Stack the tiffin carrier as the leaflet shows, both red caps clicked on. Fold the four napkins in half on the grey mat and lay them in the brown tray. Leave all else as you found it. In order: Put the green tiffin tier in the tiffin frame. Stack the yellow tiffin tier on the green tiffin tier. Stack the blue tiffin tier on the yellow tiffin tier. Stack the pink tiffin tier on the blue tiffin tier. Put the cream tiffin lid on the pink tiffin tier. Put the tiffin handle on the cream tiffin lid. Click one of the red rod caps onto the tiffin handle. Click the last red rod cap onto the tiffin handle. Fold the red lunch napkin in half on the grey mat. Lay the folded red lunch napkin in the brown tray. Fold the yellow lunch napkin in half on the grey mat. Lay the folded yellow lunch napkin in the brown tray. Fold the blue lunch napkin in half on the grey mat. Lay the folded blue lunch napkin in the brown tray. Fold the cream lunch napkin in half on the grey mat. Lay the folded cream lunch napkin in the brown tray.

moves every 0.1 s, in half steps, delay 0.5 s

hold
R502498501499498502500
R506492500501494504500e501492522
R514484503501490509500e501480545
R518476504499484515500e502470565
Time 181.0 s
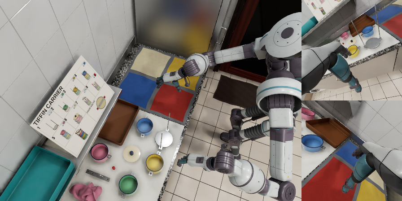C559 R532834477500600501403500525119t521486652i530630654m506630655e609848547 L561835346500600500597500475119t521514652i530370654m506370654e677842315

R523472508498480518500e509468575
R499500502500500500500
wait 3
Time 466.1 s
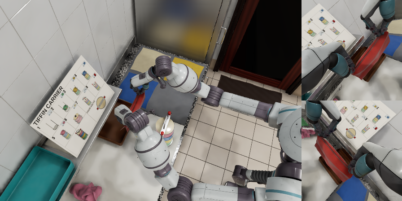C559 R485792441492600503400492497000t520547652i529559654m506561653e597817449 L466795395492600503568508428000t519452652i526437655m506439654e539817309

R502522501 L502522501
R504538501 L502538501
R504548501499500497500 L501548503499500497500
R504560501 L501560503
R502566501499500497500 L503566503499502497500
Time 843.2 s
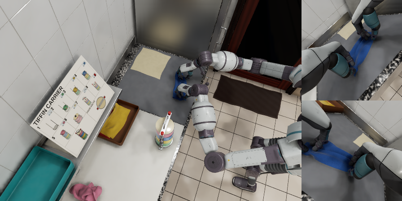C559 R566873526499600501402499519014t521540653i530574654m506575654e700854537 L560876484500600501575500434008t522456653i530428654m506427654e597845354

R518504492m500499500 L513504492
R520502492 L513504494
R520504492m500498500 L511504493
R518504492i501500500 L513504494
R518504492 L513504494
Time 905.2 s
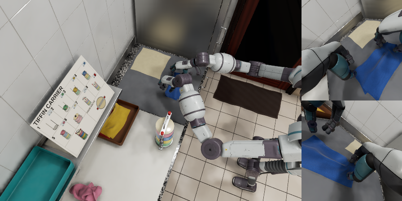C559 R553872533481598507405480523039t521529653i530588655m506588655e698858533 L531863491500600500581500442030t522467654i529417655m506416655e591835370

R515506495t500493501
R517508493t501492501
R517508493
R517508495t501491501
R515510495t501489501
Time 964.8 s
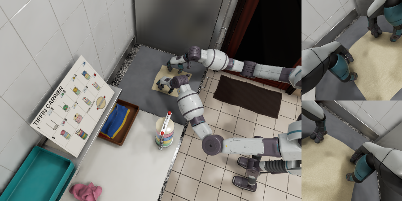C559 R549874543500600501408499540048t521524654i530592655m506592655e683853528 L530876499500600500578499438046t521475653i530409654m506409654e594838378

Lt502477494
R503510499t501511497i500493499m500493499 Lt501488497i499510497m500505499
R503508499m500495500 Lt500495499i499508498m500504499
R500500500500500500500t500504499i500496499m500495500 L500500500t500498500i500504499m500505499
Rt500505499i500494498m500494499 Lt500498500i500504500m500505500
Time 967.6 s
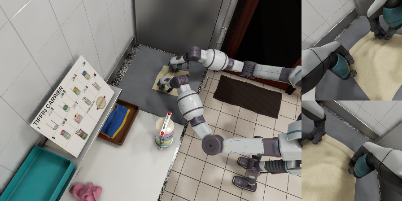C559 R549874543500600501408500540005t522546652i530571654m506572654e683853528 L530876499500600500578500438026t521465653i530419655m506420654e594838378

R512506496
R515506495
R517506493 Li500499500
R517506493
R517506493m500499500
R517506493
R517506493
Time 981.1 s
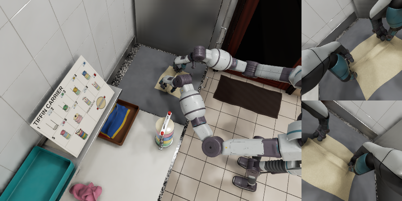C559 R557870540501600500408501540000t521554653i530572654m506568654e688855530 L534872498500600499577500437042t521473653i530411655m506411654e594839375

L497506501
L499504502
hold
hold
hold
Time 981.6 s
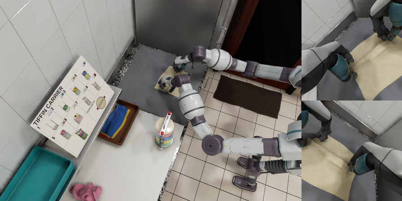C559 R557870540501600500408501540000t521554653i530572654m506568654e688855530 L532874499500600499577499436042t521473653i530411655m506411654e594839378

L500502500
L500506500
L500508500
L500510500
L500508500
L500506500
L500504500
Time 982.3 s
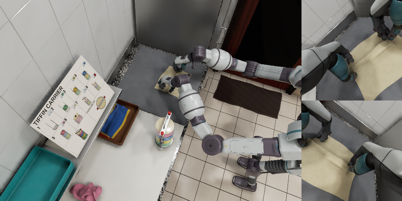C559 R557870540501600500408501540000t521554653i530572654m506568654e688855530 L532874499500600499577500436042t521473653i530411655m506411654e595839378

L500506500
hold
L500504500
hold
hold
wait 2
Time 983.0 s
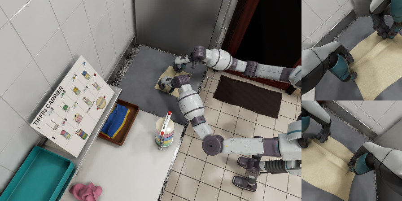C559 R557870540501600500408501540000t521554653i530572654m506568654e688855530 L532876499500600499577500436042t521473653i530411655m506411654e595840378

Lt500496500i500503500m500504500
L500506500501500498500t500494500i500505500m500505500
Lm500505500
L501504498t500494500i500505500m500505500
Lt500501500i500505500m500505500
L503504497i500505500m500505500
Li500506500m500505500
L503506497i500507500m500505500
L503506497i500508500m500505500
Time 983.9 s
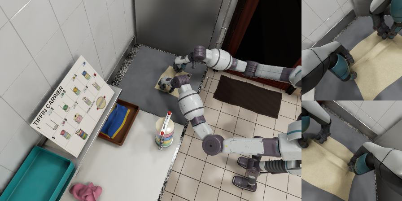C559 R557870540501600500408501540000t521554653i530572654m506568654e688855530 L532876499501600499577499436035t521470654i530415655m506415655e595840378

L503506497i500509499m500505500
L503506497498500499500i500510499m500505500
Li500510499m500505500
L501506496i500509499m500506500
L501506496i499510499m500506500
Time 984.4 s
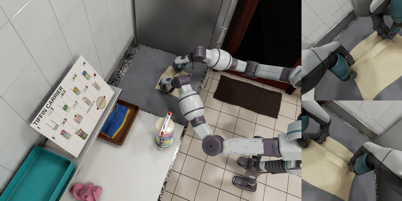C559 R557870540501600500408501540000t521554653i530572654m506568654e688855530 L532876499500600500577500436030t521471654i530418656m506422655e595840377

Li499510499m500506500
L501504498i500509499m500506500
Li500509498m500506500
Lt501491499i500508498m500502499
Lt501481496i499511495m501504497
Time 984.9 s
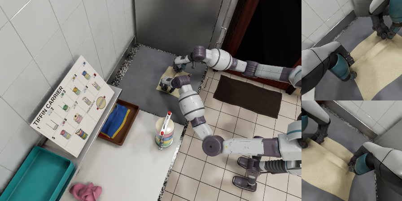C559 R557870540501600500408501540000t521554653i530572654m506568654e688855530 L533876499500600500577500436022t521471654i530427656m506430655e595840377

Lt502473493i499514494m501506496
Lt502476493i499513494m501507497
L500502500
Lt502478493m500503499
Lt502477493m500503499
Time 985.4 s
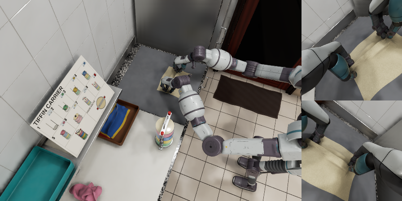C559 R557870540501600500408501540000t521554653i530572654m506568654e688855530 L533876499501600500577499436011t521470653i530438655m506438655e595840377

hold
hold
hold
Lt503477493
hold
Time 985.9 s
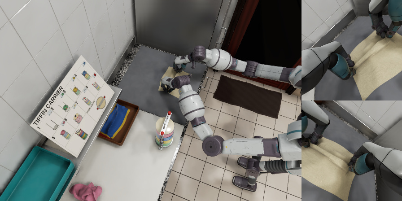C559 R557870540501600500408501540000t521554653i530572654m506568654e688855530 L533876499501600499577499436000t521461652i531445652m507445651e595840377

R498496499 L498498499
R498492499 L498492499
R497482497499498502500 L499482497499498502500
R497474497 L501472496
R498466495500496500500 L504462495
R498460495500496500500 L504458495502498501500
R500458494500496500500 L503456492
R503456492500494500500 L505454493500498500500
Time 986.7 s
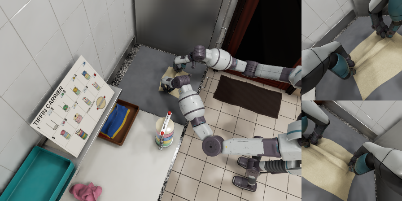C559 R557869540501600500408501540000t521554653i530572654m506568654e688854530 L533875498501600499577499436000t521460653i531444653m507445651e595840377

R505458491500494500500 L505452493500498500500
R507458492500494500500 L507454492500496500500
R506458494 L507456492
R506458494498496499500 L507456492498496499500e489480496
R508460490498494499500 L510456491
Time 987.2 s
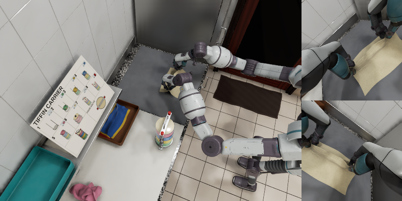C559 R556859539500600500407500537000t521554653i530572654m506568654e686852531 L534865497500600500578500437000t521460653i531444653m507445651e594838376

R512460490500494500500 L510456489500496500500
R520464486500496500500 L515458488
R525470483500496500500 L520462486500498500500
R530478481500496500500 L528470482500498500500
R534482482 L535478481
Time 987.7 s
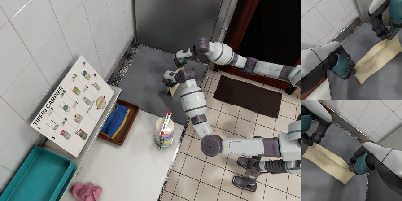C559 R558849537500600500405500533000t521554653i530572654m506568654e684848533 L535854495499600500580500440000t521460653i531444653m507445651e591834375

R536488481500498500500 L538486477500498500500
R537492479501496503500 L542490479
R539494480 L542492479499498502500
R539492480 L540492478e499504478
R539492480500498500500 L540492478
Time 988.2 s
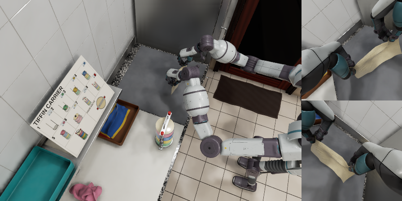C559 R564841533499600500404499529000t521554653i530572654m506568654e685847535 L540844492499600501581501441000t521460653i531444653m507445651e590832373

R537492479 L540492478500498500500
R534492482500498500500e524502511 L539494480
R531494484500498500500 L534494482
R526494488 L526494486500500500500
R519496490 L520496490
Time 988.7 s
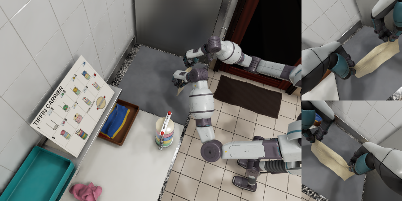C559 R573839528498600501404497527000t521554653i530572654m506568654e692850537 L551842486497600501582503443000t521460653i531444653m507445651e590835367

R510498495 L513498494
hold
hold
R500500500
hold
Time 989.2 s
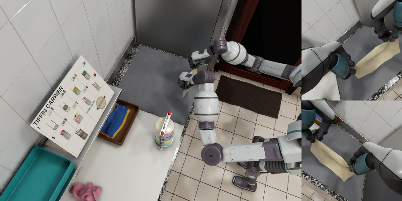C559 R581837524497600502403496526000t521554653i530572654m506568654e698851538 L559840482497600502582504443000t521460653i531444653m507445651e591837363

hold
hold
hold
hold
hold
R497506501 L497506501
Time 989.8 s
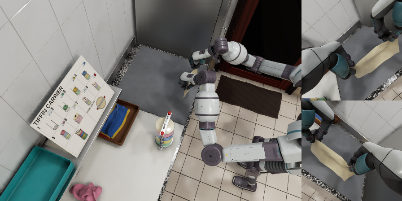C559 R582837523497600501403497526000t521554653i530572654m506568654e698851539 L560840481497600501582503443000t521460653i531444653m507445651e591837363

R496514501 L496512501
R495524502500498500500 L493524502
R492530504 L490530503
R487534506 L487536506499500502500
R482536508499500502500 L482536508501500503500
R477536511501500503500 L475536510
R473536511 L472532513
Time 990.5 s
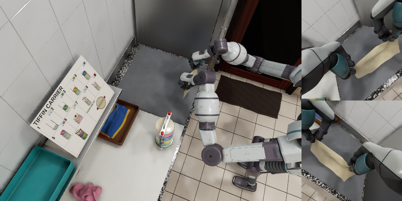C559 R582839523497600501403497525000t521554653i530572654m506568654e699851538 L560841481497600501582503443000t521460653i531444653m507445651e591838363

R470532513 L469530515e501500503
R469532515501500503500 L471530515501500503500
R472532513 L470530513
R472532513 L472532513
R469530515 L469530515501500503500
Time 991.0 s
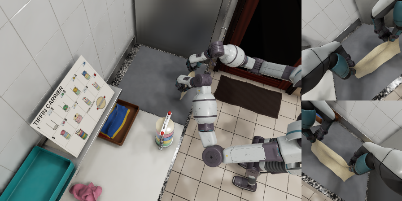C559 R577847525496600502403496525000t521554653i530572654m506568654e700854537 L555850483496600501582504443000t521460653i531444653m507445651e593841362

R469528516501500503500 L467530516
R467528514 L467528516
R467526514 L467526516
R467526514501500503500 L467524516503500503500
R467526516 L467524516
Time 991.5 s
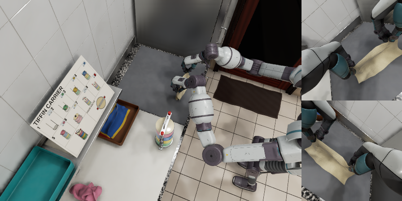C559 R570855529496600502403495525000t521554653i530572654m506568654e698856534 L548858487495600502582505443000t521460653i531444653m507445651e594841364

R466524518 L465524515
R464522517501500503500 L464522517e496492516
R464522517 L464520517501500503500
R462522516501500503500 L464518517
R462516516 L462516516
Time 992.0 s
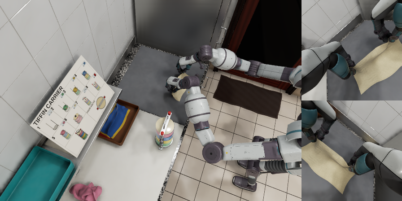C559 R561862532494600503403494524000t521554653i530572654m506568654e694856532 L539865491494600502582506443000t521460653i531444653m507445651e595842367

R462516516501500504500 L462516518501498503500
R467516516 L467516516
R471516515 L471514515501500503500
R477508511 L477508511
R485506505 L485506507
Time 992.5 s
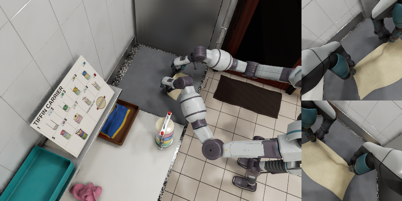C559 R552868537494600503403493524000t521554653i530572654m506568654e689855530 L530870495493600503582507443000t521460653i531444653m507445651e594841372

R493504502 L492504504
hold
hold
R500500500
hold
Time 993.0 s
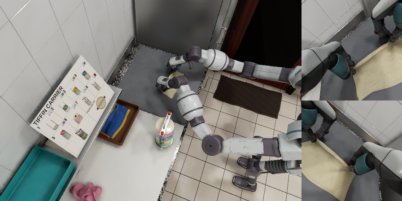C559 R544871540492600503403492524000t521554653i530572654m506568654e683854527 L522874498492600503582508443000t521460653i531444653m507445651e594839377

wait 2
Rt503518492i500490496m500494497 Lt502480494i498508497m500499500
Rt502503497i500498498m500502499 Lt501490497i499494501m499489502
Rt501486500i500507500m500511500 Lt500502500i500480502m499482502
Rt500480501i500511502m500513501 Lt501508501i500477501m500480502
Rt500479501i500511502m500512501 Lt501512502i500478501m500484501
Rt499489501m500506501 Lt500507501i500489500m500489501
Ri500502500m500502500 Li500497500
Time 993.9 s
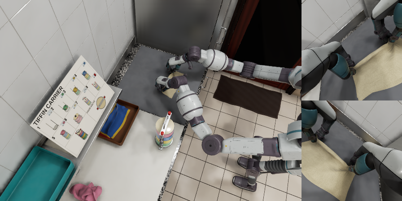C559 R544871540492600503403491524000t521554653i530572654m506568654e683854527 L522874499492600503582509443000t521459653i531443653m507445651e595839378

hold
Rt500501500 Li500501500
hold
hold
hold
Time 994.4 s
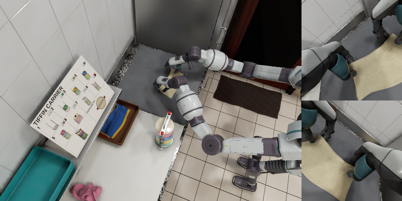C559 R544871540492600503403491524029t521533653i530582655m506582654e683854527 L522874499492600503582509444027t522466653i530417655m506421654e595839378

R497498501
R495498502501502498500 L497498501501500498500
R490496503 L494494504499500497500
R488494504499502496500 L489490507499500496500
R487488506498500495500 L489488507498500495500
R488482504498500495500 L490484503498500495500
R491480501 L495480502498498495500
R494476500499500497500 L496476501
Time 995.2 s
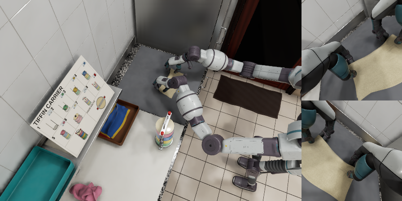C559 R543871541492600503404492525029t521534653i530583655m506583654e682853527 L521874499492600503582508444028t521466653i530418655m506418654e595839378

R496474501499498496500 L497474503499498497500
R496474501498498495500 L497476503499500497500e491478507
R496478501 L499480504499500496500
R497480501499500497500 L497480501
R497484501 L497484501499498497500
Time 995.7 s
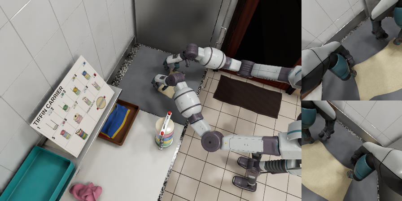C559 R541867541496600502403495525029t521534653i530583655m506583654e677849527 L519870500497600502583504444028t521466653i530418655m506418654e593835382

R497486501499498497500 L497486501
R499492502
R500496500
L500500500
hold
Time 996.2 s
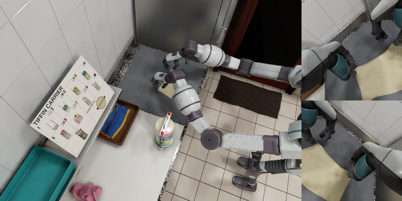C559 R540862542499600501403499525029t521534653i530583655m506583654e673845527 L519864500499600501583501444028t521466653i530418655m506418654e592831384

hold
hold
hold
hold
R500504500 L500504500
R502508501 L499508502
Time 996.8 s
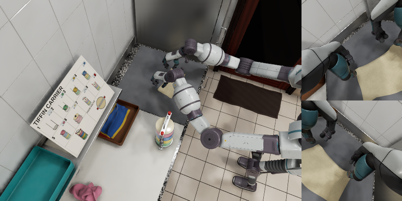C559 R540860542500600500403500524029t521534653i530583655m506583654e672844527 L519863501499600501584501445028t521466653i530418655m506418654e591830385

R504514501 L499514502499500497500
R505518504 L499518504
R505522504 L499522504
R506526502 L499524504
R506526502 L499526504
R506526502 L499524504500502500500
R504524501499500502500 L499524504
R504522501 L499520504
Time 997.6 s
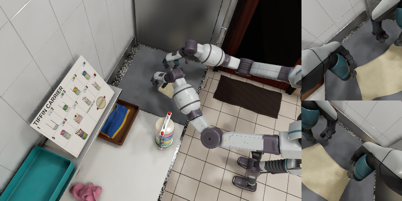C559 R540863542500600500403500524029t521534653i530583655m506583654e673845527 L519865501501600500583500445028t521466653i530418655m506418654e592830386

R502516501 L499516502
R502510501 L502510501
R501506498
L500502500
hold
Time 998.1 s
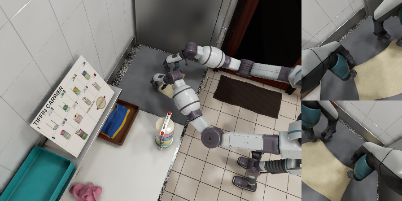C559 R542869543500600500403500524029t521534653i530583655m506583654e676848527 L518872502501600500583499444028t521466653i530418655m506418654e593832387

hold
hold
R500502500 L500504500
R500508500 L500508500
R500512500 L500512500
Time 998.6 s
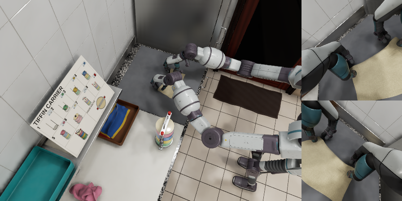C559 R542871543499600500403499524029t521534653i530583655m506583654e677849527 L518874502501600500583499444028t521466653i530418655m506418654e594833387

R500514500 L500512500
R500512500 L500512500
R500510500 L500510500
R500510500 L500510500
hold
Ri500499500
Rt501499500 L498510499
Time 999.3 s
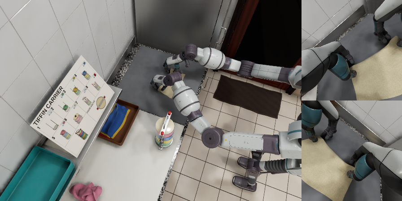C559 R542873543499600500403499524029t521534653i530583655m506583654e677850526 L518876502501600500583499444028t521466653i530418655m506418654e594834387

hold
Lt501502501
Rt501499501
hold
Rt501498501
Lt501503501
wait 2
Rt500503500i500496500m500497500 Lt500497500i500504500m500503500
R502510501t500505500i500495500m500495500 L501510498498500499500t500495500i500505500m500505500
